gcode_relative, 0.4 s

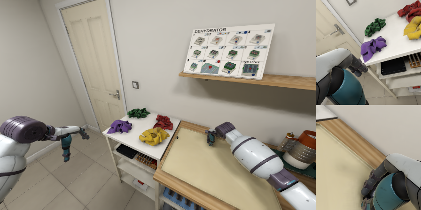R 821 -235 25, -4 1 -100, 100 -4 -4, 6, tips 22 43 153, 33 69 155, 9 70 154. L 418 551 211, 0 0 -100, -98 -18 0, 119, tips 21 14 152, 30 -130 154, 6 -130 154. Base. Camera 134 23 684, 86 22 -47, 25 -97 0

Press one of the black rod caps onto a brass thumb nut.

T1 G91 G1 X-11.3 Y-40.7 Z49.4 A0.0 B0.0 C0.0 S0.0
